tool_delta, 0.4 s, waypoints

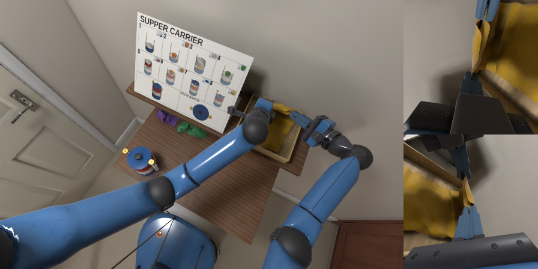R 344 612 344, -50 33 80, 27 -82 50, 2. L 236 609 394, 37 53 76, -25 85 -47, 2. Base. Camera 1037, 2 92 40, 100 -2 0

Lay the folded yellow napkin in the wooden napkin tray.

R537449469510500514499 L501550450495508500501 B500500500
